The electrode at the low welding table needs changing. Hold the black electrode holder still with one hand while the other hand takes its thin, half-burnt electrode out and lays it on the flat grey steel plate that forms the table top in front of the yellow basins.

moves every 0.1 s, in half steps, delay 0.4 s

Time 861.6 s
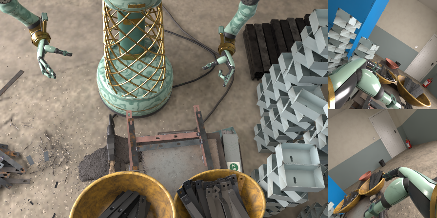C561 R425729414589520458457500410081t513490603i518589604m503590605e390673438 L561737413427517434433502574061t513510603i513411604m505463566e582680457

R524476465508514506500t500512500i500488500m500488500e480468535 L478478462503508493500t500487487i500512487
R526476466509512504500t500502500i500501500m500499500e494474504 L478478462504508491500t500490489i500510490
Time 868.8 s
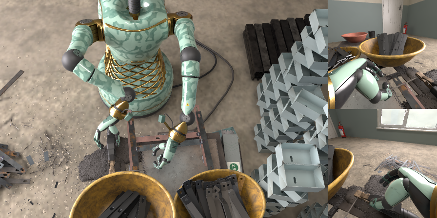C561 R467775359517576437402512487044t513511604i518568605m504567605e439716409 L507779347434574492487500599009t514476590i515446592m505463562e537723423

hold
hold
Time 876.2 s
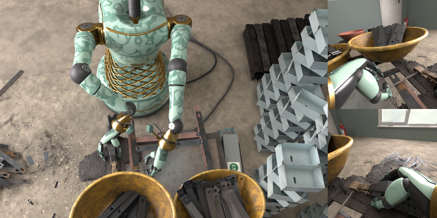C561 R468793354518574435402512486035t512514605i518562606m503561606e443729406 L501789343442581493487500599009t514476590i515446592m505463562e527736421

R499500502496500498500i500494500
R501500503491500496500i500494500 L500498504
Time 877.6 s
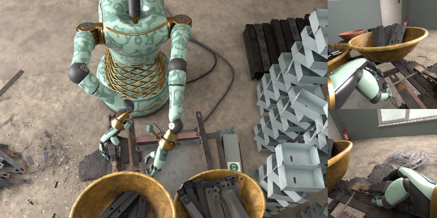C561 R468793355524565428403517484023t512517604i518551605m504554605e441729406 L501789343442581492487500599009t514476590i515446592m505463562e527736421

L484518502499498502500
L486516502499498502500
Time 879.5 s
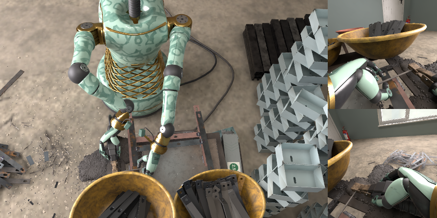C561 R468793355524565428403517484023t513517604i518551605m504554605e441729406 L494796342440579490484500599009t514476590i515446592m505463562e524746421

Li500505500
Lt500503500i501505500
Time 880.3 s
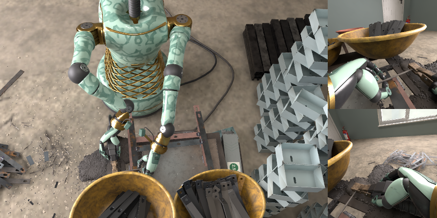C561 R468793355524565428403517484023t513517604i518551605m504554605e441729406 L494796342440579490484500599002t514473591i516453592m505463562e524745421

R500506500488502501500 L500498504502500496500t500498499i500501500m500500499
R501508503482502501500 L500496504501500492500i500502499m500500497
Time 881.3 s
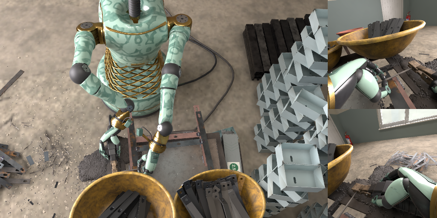C561 R468792355523560424403515482023t513517604i518551605m504553605e442730406 L494795342445583491484500599000t515471590i517458591m505463558e522745421

R501516503475504498500
R501516503475504498500 L502498501
R503516503476504496500
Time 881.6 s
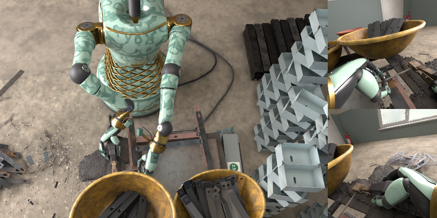C561 R468792355524561424403515482023t513517604i518551605m504553605e442730406 L494796342445583491484500599000t515471590i516458591m505463557e522745421

Lt500497499i501503498
R502518501484504497500 Lm500500499
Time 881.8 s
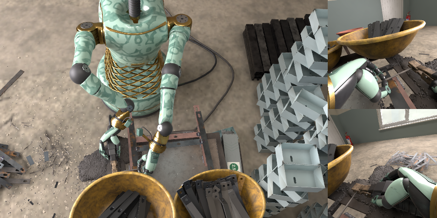C561 R468792355523559423403515482023t513517604i518551605m504553605e443731406 L494795342445583491484500599000t515471590i516458591m505463557e522745421

R502516501 L499500502
hold
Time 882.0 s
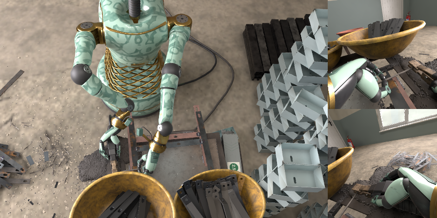C561 R468792355523555420403514481023t513517604i518551605m504553604e443731405 L494795342445583491484500599000t515471590i516458591m505463557e522745421

hold
hold
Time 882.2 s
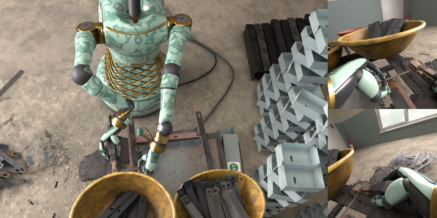C561 R468792355524553419403514481023t513517604i518551605m504553604e444732405 L494795342445583491484500599000t515471590i516458591m505463557e522745421

hold
R501516503482504496500 L504500502
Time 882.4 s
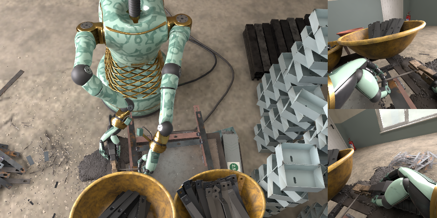C561 R468793355524553418403514480023t513517604i518551605m504553604e444732405 L494795342445583491484500599000t515470590i517458591m505463557e522745421

R501518503479506497500 L510500502
R504518502482506496500 L522500501
L530500502
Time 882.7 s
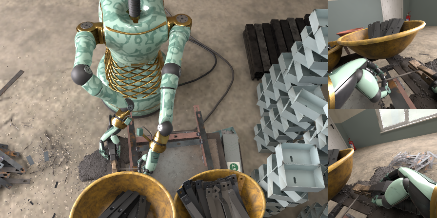C561 R468792355524553419403514480023t513517604i518551605m504553604e444732405 L494795342445583491484500599000t515470590i517458591m505463556e522745421

L536500503
L534500502
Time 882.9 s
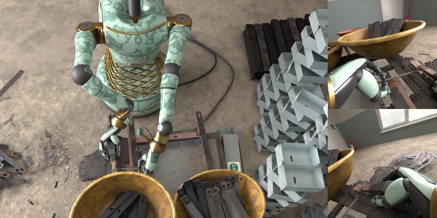C561 R468792355524552418403514480023t514517604i518552605m504553604e444732405 L495795342445583491484500599000t515470590i517458591m505463556e522744421

L521500503
hold
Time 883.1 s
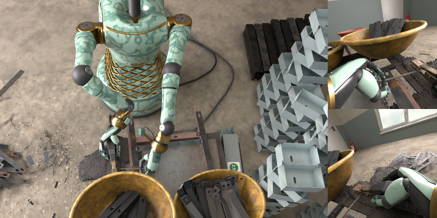C561 R468793355524551417403513480023t514517604i518552605m504553604e444732405 L496795342445583491484500599000t515470590i517458591m505463556e523743421

hold
hold
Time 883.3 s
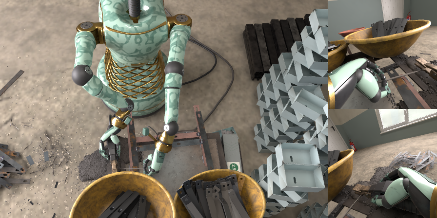C561 R468793355524551417403514480023t514517604i518552605m504553604e444732405 L501795342445583491484500599000t515470590i517458591m505463556e525742421

hold
L500502500
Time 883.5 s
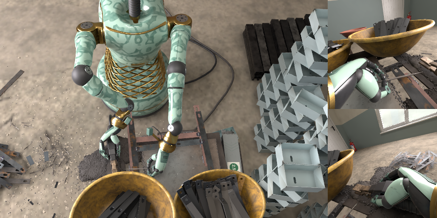C561 R468793355524551417403514480023t514517604i518552605m504553604e444732405 L503795342445583491484500599000t514470590i517458591m505463556e527741420

L499502497
hold
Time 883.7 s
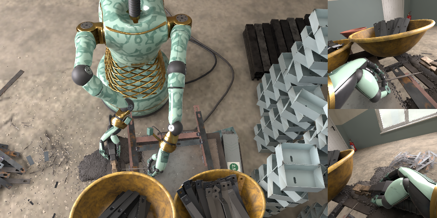C561 R468793355524551417403514480023t514517604i518552605m504553604e444732405 L503795343445583491484500599000t514470590i517458591m505463556e527741420

hold
hold
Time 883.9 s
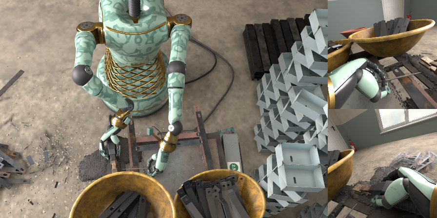C561 R468793355524551417403514480023t514517604i518552605m504553604e444732405 L503795343445583491484500599000t514470590i517458591m505463556e527741420

R502514501490506498500 L513498506
R502514501495506498500 L526492510
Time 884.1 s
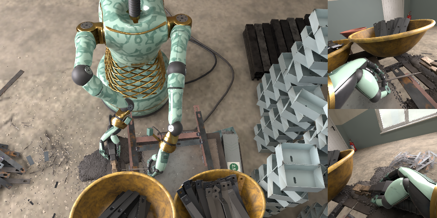C561 R468793355524551417403514480023t514517604i518552605m504553604e444732405 L503795342445583491484500599000t514470590i517458591m505463556e527741420

R503512499499506497500 L538486513
R503508499505504498500 L547482517499500502500
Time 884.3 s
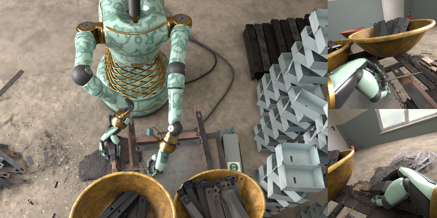C561 R468793355524551417403514480023t514517604i518552605m504553604e444732405 L503795342445583491484500599000t514470590i517458591m505463556e527742420

R503506499510504498500 L558478522
R503506499510506498500 L567480527499502502500
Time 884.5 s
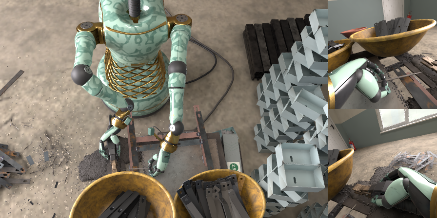C561 R468792355524553419403514480023t514517604i518552605m504553604e444732405 L505794343445583491484500599000t514470590i517458591m505463556e527740420

R501506498510506502500 L570490529
R502502496512504508500 L569502531501502503500
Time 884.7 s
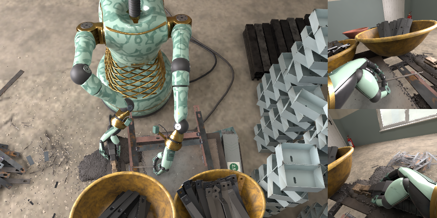C561 R468792355524556421403515481023t513517604i518552605m504553604e443731406 L508793344445583491484500599000t514470590i517458591m505463556e530736421

R503500497512502508500t501527491 L560512527501502503500
R503500499508500506500 L549518522
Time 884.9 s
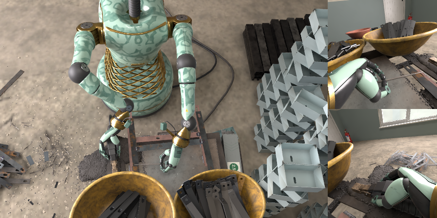C561 R468793355524564427403517482023t513517604i518552605m504553605e442729406 L517790347444582490484501599000t514470590i517458591m505463556e534731421

R500500500505500504500 L536522518500502500500
R499502502504502502500 L523522512
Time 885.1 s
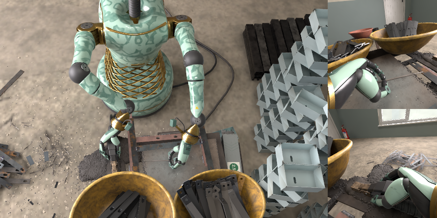C561 R469793355522569431402516485023t514517604i518552605m504553605e442729406 L525790350443582491485501599000t514470590i517458591m505463556e540728423

Rt502524493i499486495 L510520507
R498502499502500501500t502521495i499488496m500493498 L498520504
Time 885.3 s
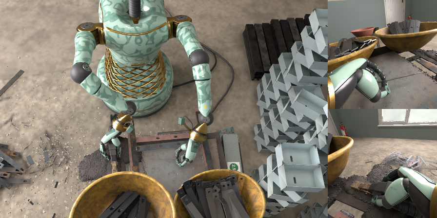C561 R469793355519573434402513486023t513517604i518552605m504553605e443729406 L531791352442581491485500599000t514470590i517458591m505463556e545727424

Rt502523493i499487495m500492497 L495516502
Rt502526492i499485494 L495510502
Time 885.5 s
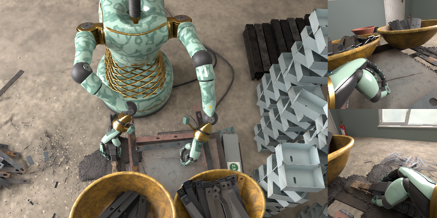C561 R469793355518574435402512486023t513517604i518552605m504553605e444729406 L534793354442581492486500599000t514470590i517458591m505463556e548728424

Rt502527491i499484493m500491496
L499502502
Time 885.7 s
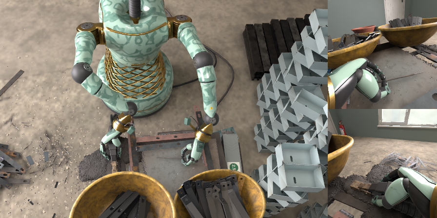C561 R469793355518575436402512487023t513517604i518552605m504553605e444729406 L535796354442581492486500599000t514470590i517458591m505463556e550730424

hold
hold
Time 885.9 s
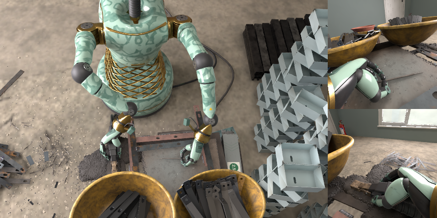C561 R469793354518575436402512487023t513517604i518552605m504553605e444729406 L535798354442581492486500599000t514470590i517458591m505463556e550731424

hold
hold
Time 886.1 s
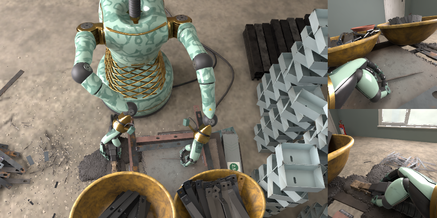C561 R469793354518575436402512487023t513517604i518552605m504553605e444729406 L535798354442581492486500599000t514470590i517458591m505463556e549732424

L498498504
hold
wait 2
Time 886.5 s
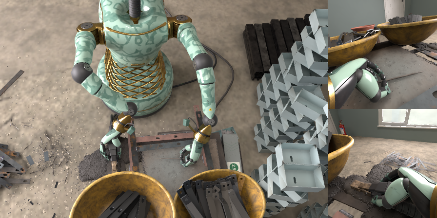C561 R469793354518575436402512487023t513517604i518552605m504553605e444729406 L535798354442581492486500599000t514470590i517458591m505463556e549732424

Rt501514497i500492497m500495498 Lt501499500i500502499
Rt500501500i500499500m500499500 Lt500499500i500501500
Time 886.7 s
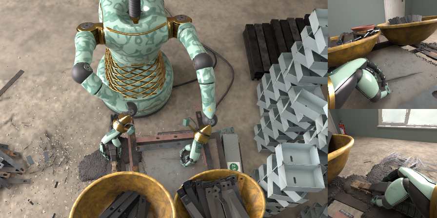C561 R469793354518575436402512487023t513517604i518552605m504553605e444729406 L535798354442581492486500599000t514470590i517458591m505463556e549732424

Rt500499500i500501500m500502500 Lt500502500i500498500
Rt500498500i500503500m500503500 Lt500503500i500497500
Rt500497500i500504500m500504500 Lt500504500i500496500
R499500502t500494499i500510500m500509500 Lt499508500i499489500m500500502
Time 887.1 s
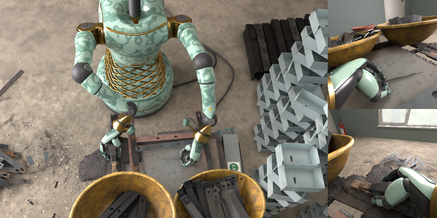C561 R469793354518575436402512487023t513517604i518552605m504553605e444729406 L535798354442581492486500599000t514470590i517458591m505463556e549731424

Rt500491500i500515501m500513500 Lt500505500m500500504
Rt500495500 Lt500501500i498492500m500500504
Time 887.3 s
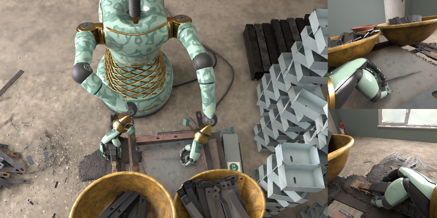C561 R469793354518575436402512487025t513515604i518552605m504554605e444729406 L535798354442581492486500599000t515471591i517458591m505463556e549731424

Rt500499500i500507500 Lm500500503
Rm499503500 Lt500499500m500500502
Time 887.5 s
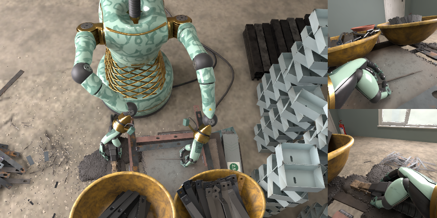C561 R469793354518575436402512487029t513514604i518555605m504556605e444729406 L535798354442581492486500599001t514473590i517455591m505463556e549731424

hold
Lm500500501
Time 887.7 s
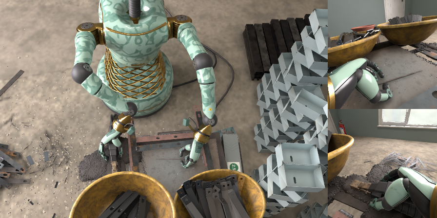C561 R469793354518575437402512487037t513511604i518560605m504561605e444729406 L535798354442581492486500599008t514477590i516450591m505464557e549731424

hold
hold
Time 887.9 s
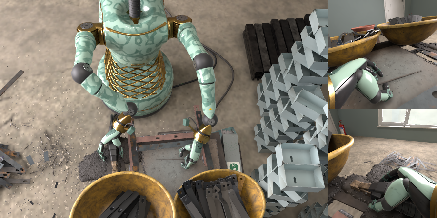C561 R469793354518575436402512487049t513507604i518568606m504568605e444729406 L535798354442581492486500599010t514477591i515445591m505464560e550731424

L499494502
L499488502
R499494502 L498478504
R499482502 L498464504
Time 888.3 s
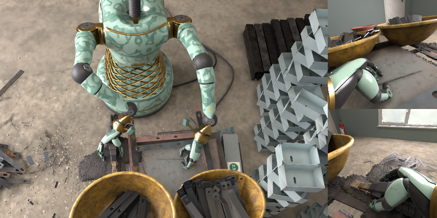C561 R469793354518575436402512487049t513508604i518570605m503570605e444729406 L535798354442581492486500599010t514477590i515444591m505464562e550731424

R499464502 L503446508
R499446502 L510430517
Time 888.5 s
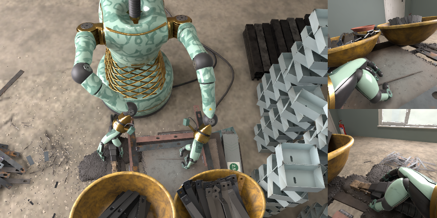C561 R469793354518575436402512487049t513508604i518570605m503570605e444729406 L535797354442581492486500599010t514477590i515444591m505464562e549731424

R485436504 L520428533e513442530
R463432510 L533438550
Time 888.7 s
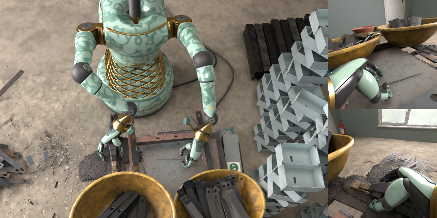C561 R469792355518575436402512487049t513508604i518570605m503570605e444729406 L535794354442581492486500599010t514477590i515444591m505464562e549729424

R443438514 L539446559
R426448518 L541450564
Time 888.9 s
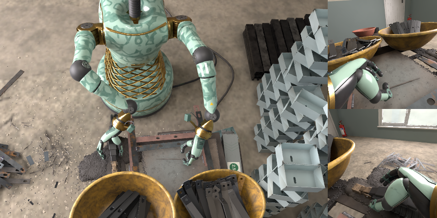C561 R469787355518575437402512487049t513508604i518570605m503570605e443726407 L535787355442581492486500599010t514477590i515444591m505464562e548725426

R426460518 L539456559
R438468516 L534464550
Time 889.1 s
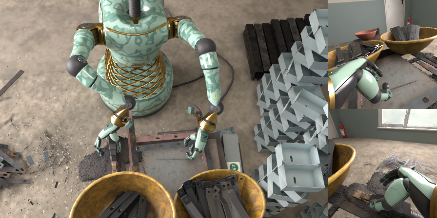C561 R466780355518575437402512487049t513508604i518570605m503570605e441722408 L538780359442581491486500599010t514477590i515444591m505464562e550717429

R450476513e453498521 L526474540
R465484509 L518482528
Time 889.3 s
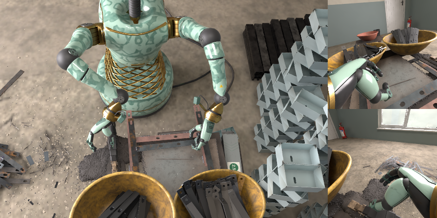C561 R459773357518575436402512486049t513508604i518570605m503570605e434717411 L543774366442581491486501599010t514477590i515444591m505464562e553711435

R481492504 L511490516
R492496503 L503496508
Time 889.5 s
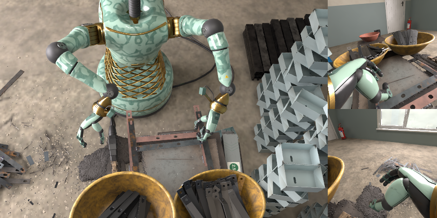C561 R451769359518575436402512486049t513508604i518570605m503570605e425714415 L547769372442581491486501599010t514477590i515444591m505464562e555705440

hold
hold
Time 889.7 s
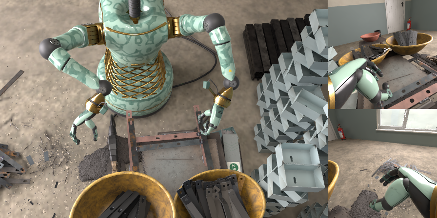C561 R446766360518575436402512486049t513508604i518570605m503570605e420713418 L550766376442581491486500599010t514477590i515444591m505464562e556703444

L500500500
L500500500499500502500
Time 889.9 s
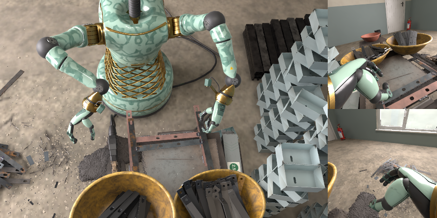C561 R445766360518575437402512486049t513508604i518570605m503570605e417713419 L551765378442581492486500599010t514477590i515444591m505464562e556702446

hold
hold
hold
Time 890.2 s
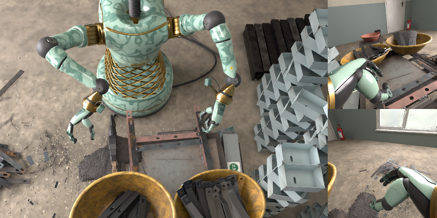C561 R445766360518575437402512487049t513508604i518570605m503570605e417713419 L551765378442581492486500599010t514477590i515444591m505464562e556702446

hold
hold
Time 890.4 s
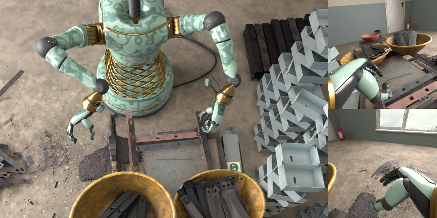C561 R445766360518575436402512487049t513508604i518570605m503570605e417713419 L551765378442581492486500599010t514477590i515444591m505464562e556702446

hold
hold
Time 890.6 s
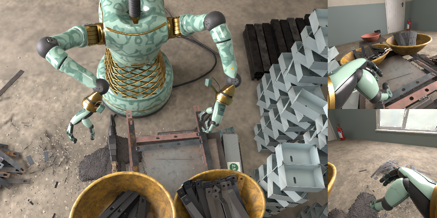C561 R445766360518575436402512487049t513508604i518570605m503570605e417713419 L551765378442581492486500599010t514477590i515444591m505464562e556702446

hold
hold
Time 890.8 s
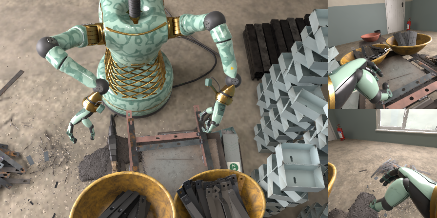C561 R445766360518575436402512487049t513508604i518570605m503570605e417713419 L551765378442581492486500599010t514477590i515444591m505464562e556702446

hold
hold
